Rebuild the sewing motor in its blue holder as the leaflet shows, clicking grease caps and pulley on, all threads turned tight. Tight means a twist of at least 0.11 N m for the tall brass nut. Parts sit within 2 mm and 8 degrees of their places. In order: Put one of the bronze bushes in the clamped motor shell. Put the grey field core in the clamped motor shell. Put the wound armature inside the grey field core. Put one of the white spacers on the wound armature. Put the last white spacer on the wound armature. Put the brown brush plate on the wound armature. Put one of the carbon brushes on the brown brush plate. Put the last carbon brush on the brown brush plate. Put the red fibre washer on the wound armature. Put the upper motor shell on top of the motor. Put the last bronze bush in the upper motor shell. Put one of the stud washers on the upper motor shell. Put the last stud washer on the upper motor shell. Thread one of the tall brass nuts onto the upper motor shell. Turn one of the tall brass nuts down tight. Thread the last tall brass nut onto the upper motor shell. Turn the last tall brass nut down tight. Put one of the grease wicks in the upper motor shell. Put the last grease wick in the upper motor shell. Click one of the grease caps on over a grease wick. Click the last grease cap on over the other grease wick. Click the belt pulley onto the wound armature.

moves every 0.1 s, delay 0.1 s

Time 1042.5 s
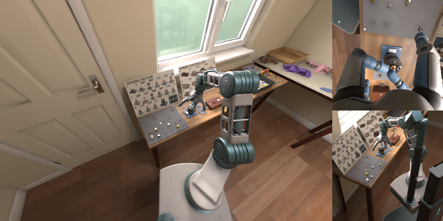C550 R547662399492600501507500600003t500490628i598500655m500511628r403500656e559560335 E499550

R511503517501465500500
R510505513501472500500
R507507509500482500500
R503508506500490500500
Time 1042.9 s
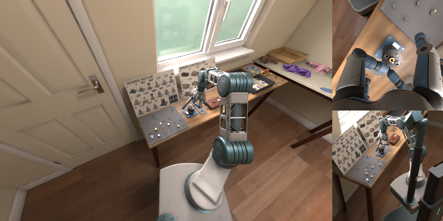C550 R552663405492600497460500592003t500490628i598500655m500511628r403500656e562566342 E499550

R501506502500495500500
R500502500
hold
hold
hold
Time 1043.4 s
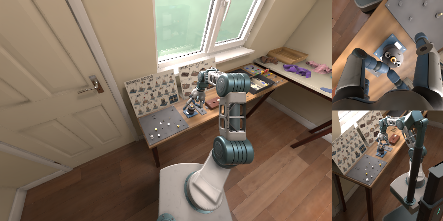C550 R552665406492600496454500589003t500490628i598500655m500511628r403500656e562568345 E499550

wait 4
R500501500
R500504500
R500506500
R500506500
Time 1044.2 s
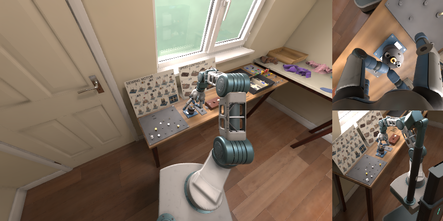C550 R552666406492600496454500589003t500490628i598500655m500511628r403500656e562569345 E499550

R500505500
R500505500
R500506500
R500506500
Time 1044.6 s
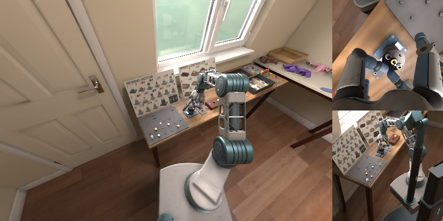C550 R552669406492600496454500589003t500490628i598500655m500511628r403500656e562570346 E499550

R500505500
R500504500501500499500
hold
R500501500500500500500
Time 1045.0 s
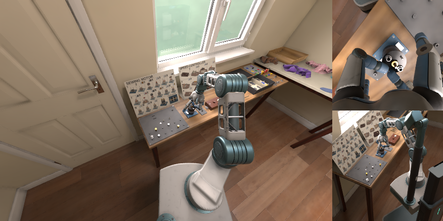C550 R552671406493600497454500589003t500490628i598500655m500511628r403500656e561570346 E499550

hold
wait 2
Rt500502498m500497497
Rt500499500m500500499
Rt500498500m500502500
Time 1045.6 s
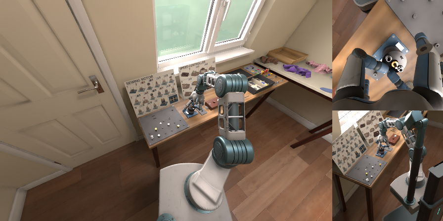C550 R552671406493600496454500589003t500490628i598500655m500511628r403500656e561570346 E499550

Rt500495500m500505500
Ri507500496m500504500r492500496
Ri516500490r483500490
Ri518500489r482500489
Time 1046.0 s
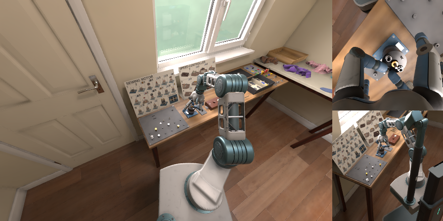C550 R552671406493600496454500589010t500485628i599500655m500515627r401500655e561570346 E499550

Ri516500489r484500489
Ri511500491r489500491
Ri508500494r492500494
hold
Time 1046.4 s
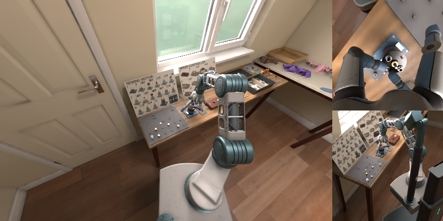C550 R552671406493600496454500589012t500485628i619500642m500516627r381500642e561570346 E499550

Rr497500498
Ri501500499
R498494499
R494484497500501500500
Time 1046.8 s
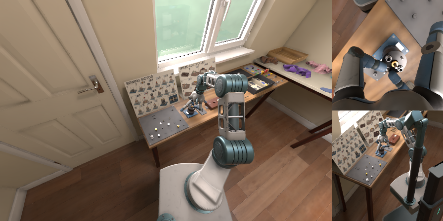C550 R552671406493600496454500589012t500485628i624500638m500516627r376500638e561570346 E499550

R483479492500504499500
R468480486500508499500
R456485481501511499500
R451491478501513498500e478487482
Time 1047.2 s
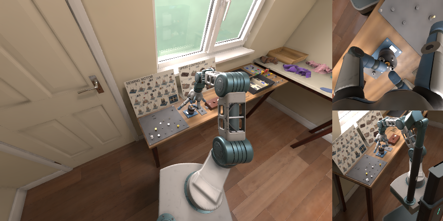C550 R545663403493600497459500591012t500485628i624500638m500516627r376500638e558565342 E499550

R448496476500514498500
R447499476499514498500
R447502476500514499500
R447504476500514499500
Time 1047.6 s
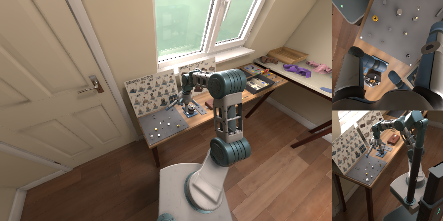C550 R523661393496600499479500598012t500485628i624500638m500516627r376500638e547559335 E499550

R448506476500513498500
R448510476500513498500
R451514478500513499500
R457518480499511499500
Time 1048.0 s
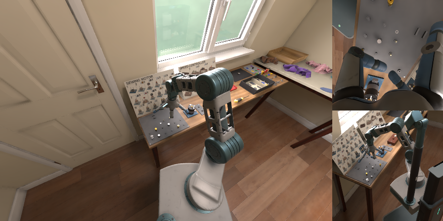C550 R501664383499600501499499600012t500485628i624500638m500516627r376500638e535558332 E499550

R466522485499509499500
R476524490500506499500
R486521494500503500500
R494517496500501501500
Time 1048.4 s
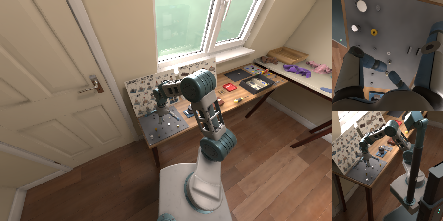C550 R486672376501600500513500599012t500484628i624500638m500516627r376500638e523561334 E499550

R499511499
R500505500
hold
hold
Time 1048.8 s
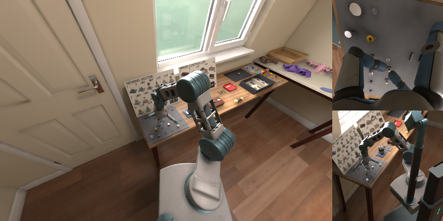C550 R484678375500600500514500599012t500484628i624500638m500516627r376500638e520564336 E499550

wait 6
Rt500498500m500502500
hold
hold
hold
hold
Ri504500495r496500495
hold
Ri504500496r496500496
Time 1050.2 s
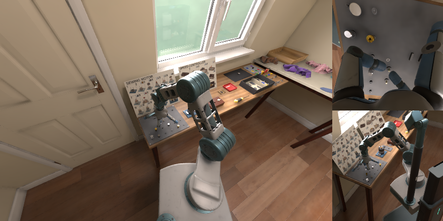C550 R484678375500600500514500599016t500483628i627500635m500517627r373500635e520564336 E499550

hold
hold
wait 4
R500511500
R500523500e495512507
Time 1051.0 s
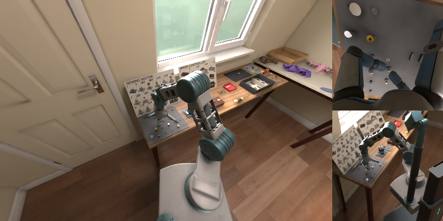C550 R484678375500600500514500599016t500483628i629500634m500517627r372500634e520564336 E499550

R500526500e495516508
R501521500e495512507
R500515500501501500500
R500511500
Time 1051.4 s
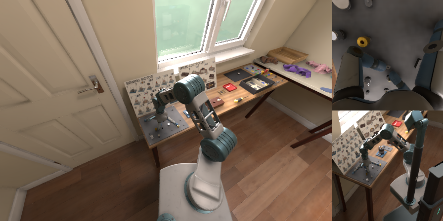C550 R484688375500600500515500599016t500483628i630500632m500517627r369500631e517569340 E499550

R501509499
hold
Rr503500503
hold
Rt500504501i492500508m500496501r508500509
hold
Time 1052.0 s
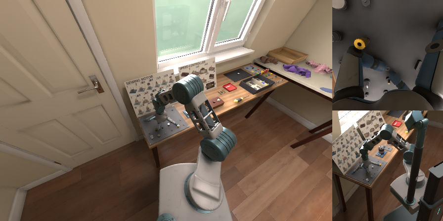C550 R484688376500600501515499599015t500483627i632500630m500517627r368500629e516570340 E499550

Rt500504501m500496501
Rt500505500m500495500
Rt500505500m500495500
Rt500505500m500495500
